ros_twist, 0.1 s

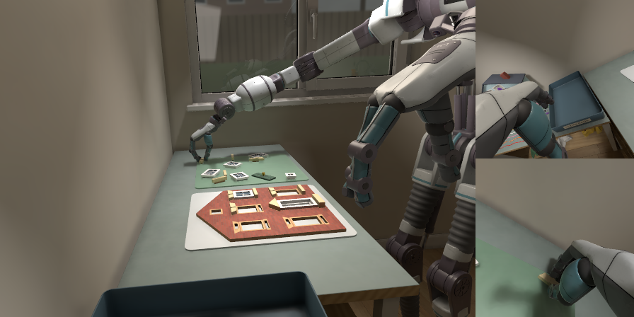R 710 -676 30, 0 0 -100, 95 -31 0, 11, tips 22 43 153, 30 75 154, 6 73 155. L 673 483 282, 0 0 -100, -100 0 0, 119, tips 21 13 152, 30 -130 154, 6 -130 154. Base. Camera 977 780 418, -28 -92 -26, -95 30 -5

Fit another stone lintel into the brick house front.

right_twist: {linear: {x: 0.000, y: 0.000, z: 0.000}, angular: {x: 0.00, y: 0.00, z: 0.00}}
right_gripper: {position: 0.000}
right_thumb: {thumb_x: 0.000, thumb_y: 0.000, thumb_z: 0.000}
right_index: {index_x: 0.000, index_y: 0.000, index_z: 0.000}
right_middle: {middle_x: 0.000, middle_y: 0.000, middle_z: 0.000}
left_twist: {linear: {x: 0.000, y: 0.000, z: 0.000}, angular: {x: 0.00, y: 0.00, z: 0.00}}
left_gripper: {position: 0.119}
left_thumb: {thumb_x: 0.000, thumb_y: 0.000, thumb_z: 0.000}
left_index: {index_x: 0.000, index_y: 0.000, index_z: 0.000}
left_middle: {middle_x: 0.000, middle_y: 0.000, middle_z: 0.000}
cmd_vel: {linear: {x: 0.000, y: 0.000}, angular: {z: 0.00}}
